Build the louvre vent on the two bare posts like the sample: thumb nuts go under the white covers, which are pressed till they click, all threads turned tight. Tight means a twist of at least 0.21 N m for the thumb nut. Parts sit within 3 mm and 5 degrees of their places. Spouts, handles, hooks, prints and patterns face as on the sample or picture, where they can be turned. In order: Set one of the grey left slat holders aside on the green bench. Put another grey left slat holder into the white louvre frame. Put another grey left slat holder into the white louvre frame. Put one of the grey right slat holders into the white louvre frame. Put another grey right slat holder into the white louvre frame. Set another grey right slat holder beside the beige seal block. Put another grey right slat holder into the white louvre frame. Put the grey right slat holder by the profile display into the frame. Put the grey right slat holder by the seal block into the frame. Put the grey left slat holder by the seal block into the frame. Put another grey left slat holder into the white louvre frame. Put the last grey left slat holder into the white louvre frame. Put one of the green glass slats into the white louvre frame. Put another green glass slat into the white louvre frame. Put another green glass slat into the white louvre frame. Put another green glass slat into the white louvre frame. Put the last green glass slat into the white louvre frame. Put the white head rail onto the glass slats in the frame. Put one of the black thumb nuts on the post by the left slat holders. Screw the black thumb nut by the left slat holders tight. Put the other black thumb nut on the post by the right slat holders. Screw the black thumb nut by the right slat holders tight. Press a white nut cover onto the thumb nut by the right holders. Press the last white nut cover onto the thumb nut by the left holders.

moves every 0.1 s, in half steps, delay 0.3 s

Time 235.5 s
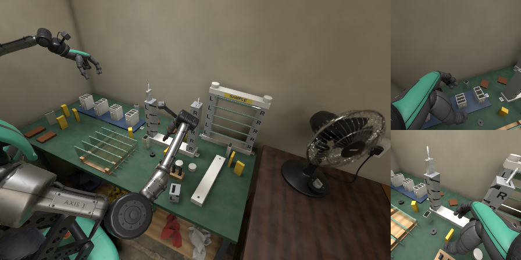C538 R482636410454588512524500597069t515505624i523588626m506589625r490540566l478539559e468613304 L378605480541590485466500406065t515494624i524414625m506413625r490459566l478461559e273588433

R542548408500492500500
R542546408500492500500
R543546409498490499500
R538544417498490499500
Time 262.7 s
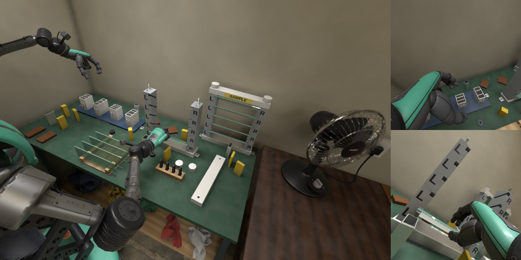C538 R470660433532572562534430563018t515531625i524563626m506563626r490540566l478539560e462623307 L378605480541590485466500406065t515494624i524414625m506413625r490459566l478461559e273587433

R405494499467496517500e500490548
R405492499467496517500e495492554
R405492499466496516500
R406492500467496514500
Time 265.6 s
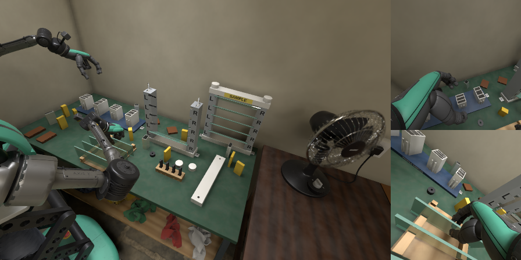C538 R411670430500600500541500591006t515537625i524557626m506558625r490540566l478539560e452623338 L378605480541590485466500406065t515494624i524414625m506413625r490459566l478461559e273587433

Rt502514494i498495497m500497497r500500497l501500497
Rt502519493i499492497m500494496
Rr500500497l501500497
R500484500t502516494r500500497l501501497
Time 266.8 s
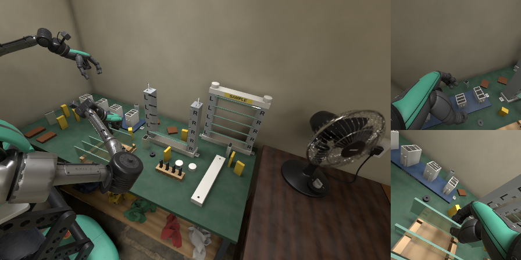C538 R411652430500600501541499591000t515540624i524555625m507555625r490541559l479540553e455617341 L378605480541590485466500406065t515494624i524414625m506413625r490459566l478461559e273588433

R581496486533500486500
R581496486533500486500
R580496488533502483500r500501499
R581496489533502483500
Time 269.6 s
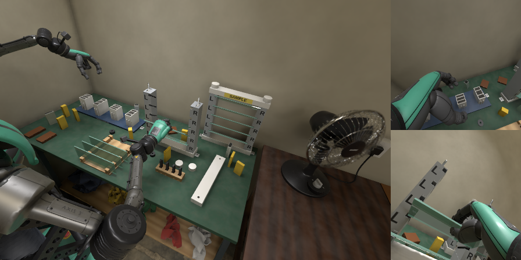C538 R476642430534558575527418551000t515540624i524555625m506556625r490543556l478541551e465618299 L378605480541590485466500406065t515494624i524414625m506413625r490459566l478461559e273588433

R504512508502496501500
R507514507502496504500
R507516507501496503500
hold
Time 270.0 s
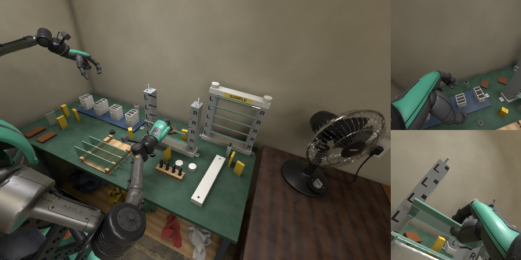C538 R476644432533558575527418551000t515540624i524554625m506555624r490543556l478541551e464620301 L378605480541590485466500406065t515494624i524414625m506413625r490459566l478461559e273588433

R503504502
hold
hold
hold
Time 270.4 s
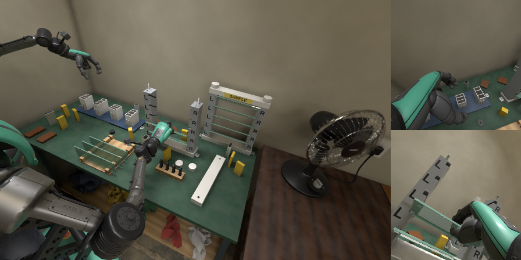C538 R478647434530558576527418551000t515540624i523554625m506555624r490543556l478541551e463621302 L378605480541590485466500406065t515494624i524414625m506413625r490459566l478461559e273588433

hold
R501506506
R504514512
R506518516
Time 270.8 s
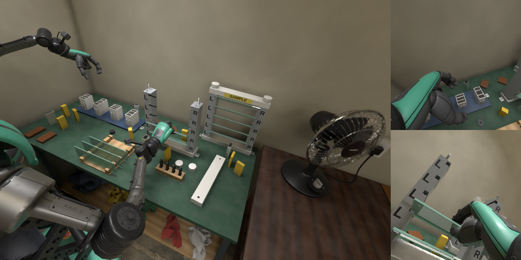C538 R478647434530558576527418551000t515540624i523554625m506555624r490543556l478541551e463621302 L378605480541590485466500406065t515494624i524414625m506413625r490459566l478461559e273588433

R508518517
R508516517
R506512513
R505510511
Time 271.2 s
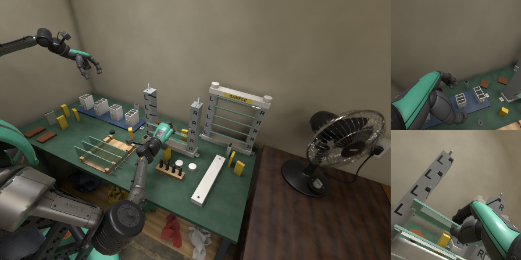C538 R479650437530558576527418551000t515539624i523554625m506555624r490543556l478541551e462623304 L378605480541590485466500406065t515494624i524414625m506413625r490459566l478461559e273588433

R504508508
R502506504
R502504501
hold
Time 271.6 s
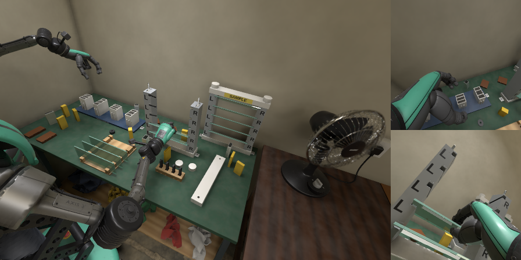C538 R480653440530557576527418551000t515540624i523554625m506555624r490543556l478541551e461624308 L378605480541590485466500406065t515494624i524414625m506413625r490459566l478461559e273588433

hold
R500500500
Rt502515494i499492497
hold
hold
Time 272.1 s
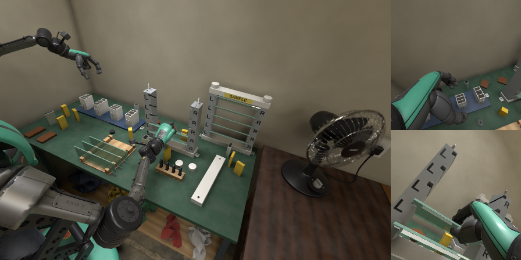C538 R480653440530557576527418551000t515540624i523554625m506555624r490543556l478541551e460625308 L378605480541590485466500406065t515494624i524414625m506413625r490459566l478461559e273588433

Rt501510497i499495498m499496499
Rt500502500i499499500m500499500
Rt500499500i500501500m500501500
R502502501t500499500i500502500m500502500
Rt500498500i500502500
Rt500497500i500502500m500502500
Rt500494500i500506500m500506500r500499502l500499501
Rt500494500m500506500r500499504l500499503
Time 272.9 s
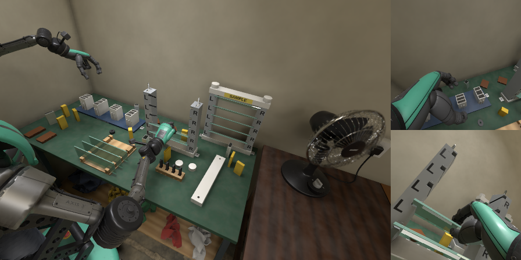C538 R480653440530558576527418551004t515538624i524556625m506557624r490543556l478541551e460625308 L378605480541590485466500406065t515494624i524414625m506413625r490459566l478461559e273588433

Rm500504501r500497505l501497504
Ri500502500r500499506l501499505
R494492491
R482476469r500501503l500500503
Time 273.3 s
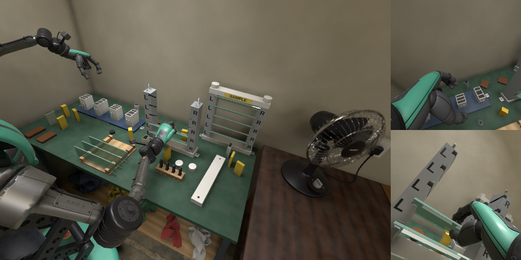C538 R480653440530558576527418551014t514533624i523561625m506562624r490542558l478541552e460625308 L378605480541590485466500406065t515494624i524414625m506413625r490459566l478461559e273588433

R464468452495498504500r500500502
R436476455483498508500r500500502l500500502e523466462
R413490469472498510500e523464487
R402502481465498513500
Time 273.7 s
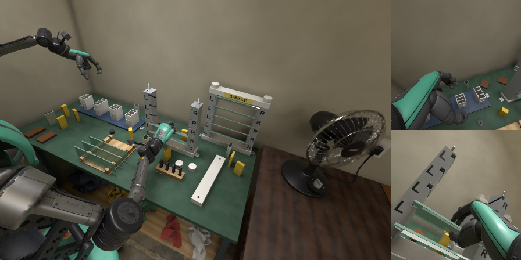C538 R479651437530558576527418551018t514531624i524563625m506563625r490541564l479539557e461624305 L378606480541590485466500406065t515494624i524414625m506413625r490459566l478461559e273588433

R402510488462498513500
R402512488462498513500
R401512487462498513500
R401510487462498513500e499498557
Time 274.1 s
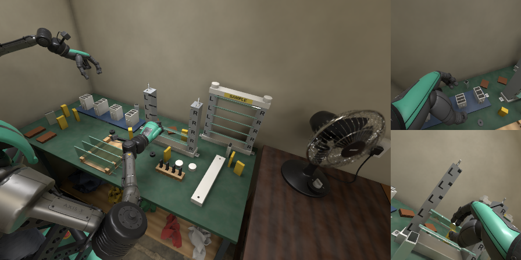C538 R462649429525572565532431565018t514531624i524563625m506563625r490541566l478539559e465617301 L378605480541590485466500406065t515494624i524414625m506413625r490459566l478461559e273588433

R402510488462498513500e493500565
R403510491462498513500e485506569
R403512491462500513500e476512576
R403512491462500513500e470512578
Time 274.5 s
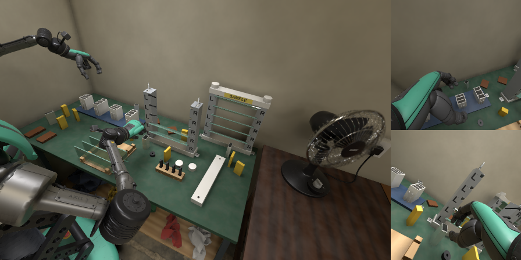C538 R440652426516589543536454581018t514531624i524563625m506563625r490541566l478539559e466617310 L378605480541590485466500406065t515494624i524414625m506413625r490459566l478461559e273588433

R408512490465500513500
R423510493472500510500
R444506494478500507500
R472502496488500504500
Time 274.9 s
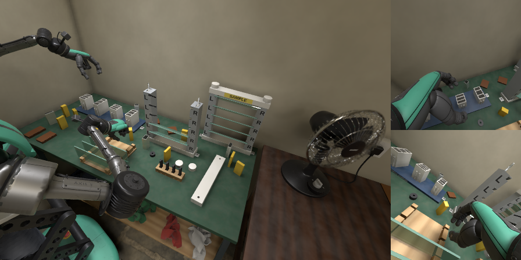C538 R419656423506598517539482590018t514531624i524563625m506563625r490541566l478539559e461619326 L378605480541590485466500406065t515494624i524414625m506413625r490459566l478461559e273588433

hold
hold
R502500501
hold
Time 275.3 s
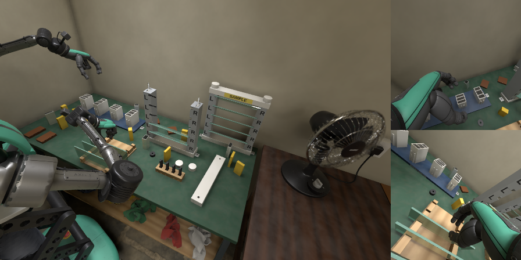C538 R406657421501600500539499592018t514531624i524563625m506563625r490541566l478539559e455621335 L378605480541590485466500406065t515494624i524414625m506413625r490459566l478461559e273587433

R500510500
R500534500499502502500
R500554500
R498558499502502501500e494514491
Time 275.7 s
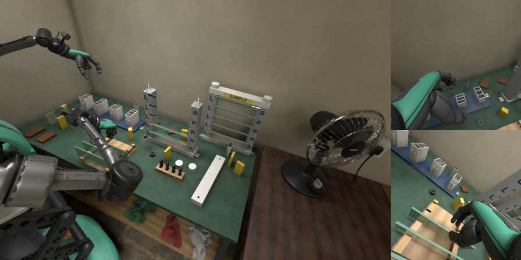C538 R406657421501600500539499592018t514531624i524563625m506563625r490541566l478539559e455621335 L378605480541590485466500406065t515494624i524414625m506413625r490459566l478461559e273587433

R498546499
R500524500
hold
hold
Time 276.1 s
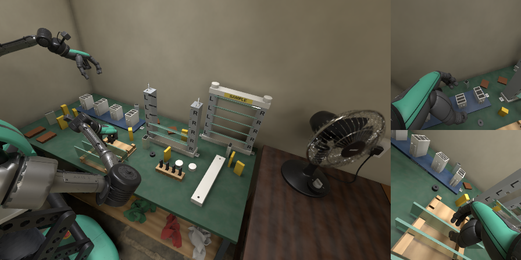C538 R406667421500600500540500591018t514531624i524563625m506563625r490541566l478539559e454624334 L378605480541590485466500406065t515494624i524414625m506413625r490459566l478461559e273588433

Rt501502500i500499500m500498500
Rt501505500i500496500m500495500
Rm500495500
Rt500505500i500495500m500495500
Rt500504500i500495500m500495500
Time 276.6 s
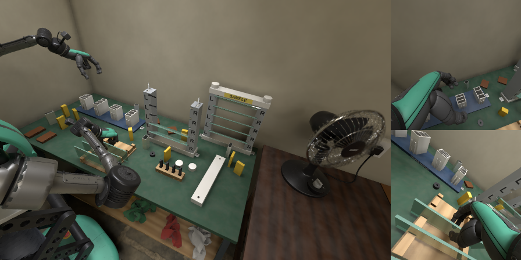C538 R406670421500600500541500591017t515531624i524563625m506563625r490541566l478539559e453624333 L378605480541590485466500406065t515494624i524414625m506413625r490459566l478461559e273588433

Rt500504500i500495500m500495500
Rt500505500i500495500m500495500
Rt500499500i500495500m500499500
Rt500506498i499498499m500497498
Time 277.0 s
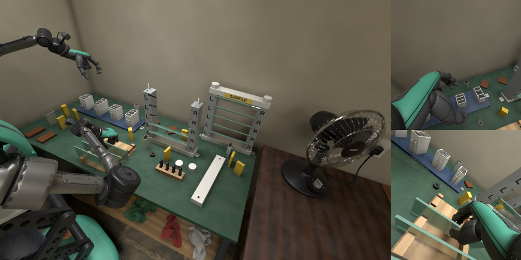C538 R406670421500600500541500591006t515537624i524557625m506556626r490541566l478539559e453624333 L378605480541590485466500406065t515494624i524414625m506413625r490459566l478461559e273588433

Rt501513495i499496497m500494496r500500498l501500498
R500498500t502520493i498494497m499492496r500500497
R500474500t502518493m499492496l501500497
R500440500i498493497r500500497
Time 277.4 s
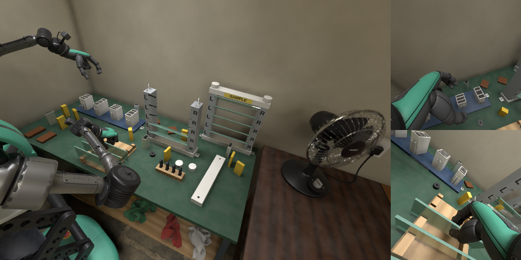C538 R406670421500600501541500591003t515536625i524553626m506554626r490541566l478539559e453624333 L378605480541590485466500406065t515494624i524414625m506413625r490459566l478461559e273588433

R500418500r500500497l500500498
R502410501l500500498
R512410501504500498500i499492497r500500497l500501498e516468515
R523414501508500496500e523466505
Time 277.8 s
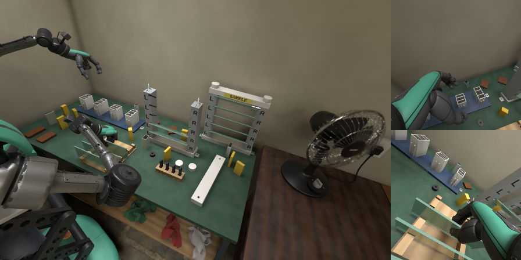C538 R406664421500600501541500591000t515539624i523554625m506554626r490541562l479539556e454623334 L378605480541590485466500406065t515494624i524414625m506413625r490459566l478461559e273588433

R548434500517500492500r499501497l500501498e532472478
R574456501528502487500e538480446
R587472500533502483500e540484428
R588476501533500483500r500501498l500501498
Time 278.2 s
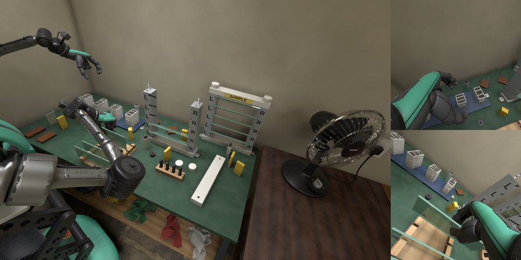C538 R409646421502600504541496591000t515539624i524555625m506554625r491541559l479540554e457617337 L378605480541590485466500406065t515494624i524414625m506413625r490459566l478461559e273588433

R587478500533500483500
R585478501534500484500
R587478502534500484500
R588478501534500484500
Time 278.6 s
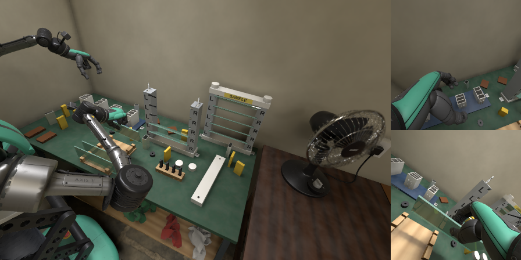C538 R426638422512596525540472587000t516539624i524555625m506554625r490541557l478541552e465613323 L378605480541590485466500406065t515494624i524414625m506413625r490459566l478461559e273588433

R588480501533500483500
R587480502533500483500e503488445
R587478502534500484500e500492452
R585480501534500484500e495500461
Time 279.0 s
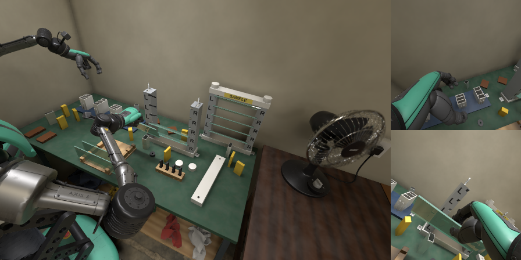C538 R446633424523585548535447577000t516539624i524555625m506554625r490542556l478542551e469611307 L378605480541590485466500406065t515494624i524414625m506413625r490459566l478461559e273588433

R575484502529502485500e494508472
R560486504523500487500e494508484
R535492502514500493500
R513494499
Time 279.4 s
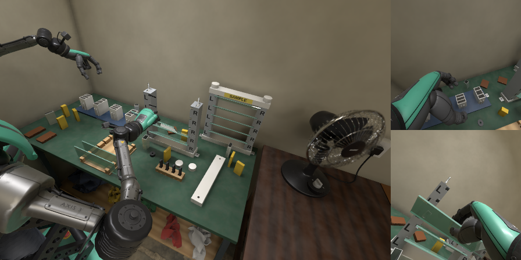C538 R465628425532567567527426561000t516539624i524555625m506554625r490542556l478542551e469610296 L378606480541590485466500406065t515494624i524414625m506413625r490459566l478461559e273588433

hold
hold
R500500507499500497500
R505502515
